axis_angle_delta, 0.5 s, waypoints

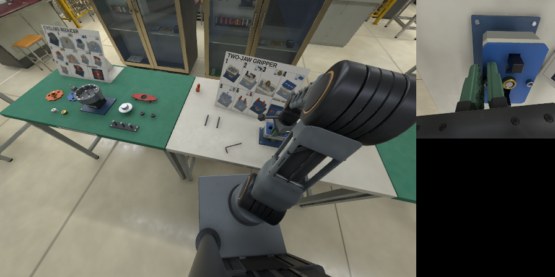R 356 -185 98, 1 -1 -100, 100 -6 1, 9. Base. Camera 8 163 661, 51 -3 -86, -5 -100 0

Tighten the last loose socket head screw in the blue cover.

position: 0.6 -0.2 0.0; rotation: 0.01 -0.01 -1.00 24.3; gripper: 2.4
base: 0.0 0.0 0.0
